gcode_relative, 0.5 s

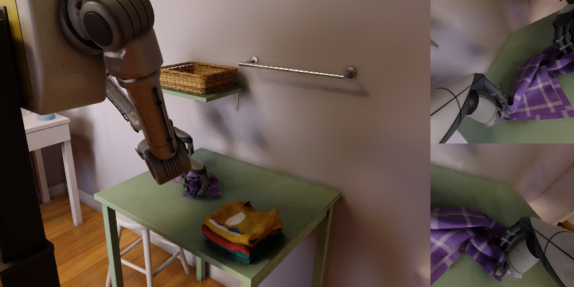R 512 -18 19, -2 3 -100, 53 -85 -4, 32, tips 15 27 134, 25 76 135, 6 75 135, -12 75 131. L 640 164 44, -1 0 -100, -72 69 0, 0, tips 19 -51 131, 27 -62 136, 5 -58 135, -11 -53 131. Base. Camera -352 -831 662, 72 59 -36, 64 -77 0

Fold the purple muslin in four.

T1 G91 G1 X0.0 Y0.0 Z0.0 A0.0 B0.0 C0.0 S16.9
T1 M100 (thumb) 1.4 6.9 0.0
T1 M100 (index) 0.0 -7.2 0.0
T1 M100 (middle) 0.0 -8.2 0.1
T1 M100 (ring) 0.0 -8.3 0.0
